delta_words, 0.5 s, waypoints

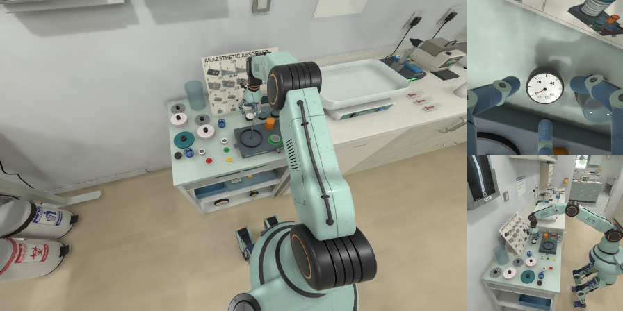R 95 616 658, 0 100 0, 100 0 10, 64, tips 0 -40 146, 35 20 147, -34 20 147. Base. Head -20 59. Camera 681, 0 86 52, 100 0 0

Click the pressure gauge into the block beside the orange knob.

R down 35 close 12t500504500i496498500m503498500
